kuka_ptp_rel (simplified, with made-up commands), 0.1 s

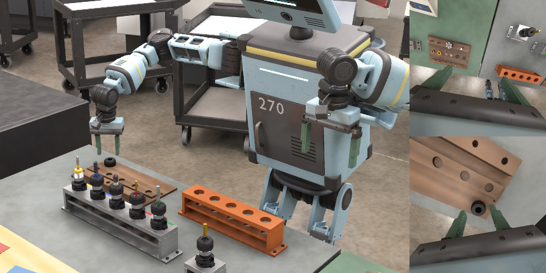R joints 107 94 -118 99 86 -68 -33, 304 -588 68, 0 0 -100, 62 -79 0, 53. L joints 130 55 -96 89 -73 107 -144, 457 357 402, -1 -1 -100, 0 -100 1, 110. Torso joints 505. Base. Camera 1644 998 1021, -70 -59 -40, -65 76 0

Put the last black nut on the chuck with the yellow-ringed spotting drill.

R: PTP_REL {A1 -0.37, A2 0.15, A3 -0.22, A4 -0.14, A5 -0.15, A6 0.48, A7 -0.52}
L: PTP_REL {A1 0.03, A2 0.03, A3 0.02, A4 0.10, A5 0.02, A6 0.01, A7 0.07}
